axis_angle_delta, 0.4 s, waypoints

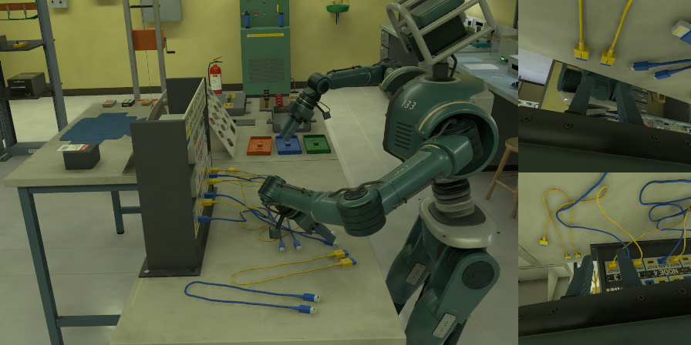R 419 -370 1057, 56 14 -82, -26 97 -1, 35. L 331 119 936, -67 -21 -71, 29 -96 1, 34. Base. Camera 481 1387 1615, 2 -93 -37, -100 0 -3

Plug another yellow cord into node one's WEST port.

right position: 0.0 0.0 0.0
left position: 0.0 0.0 -1.9; rotation: 0.04 -0.96 0.28 0.2
base: 0.0 0.0 0.0
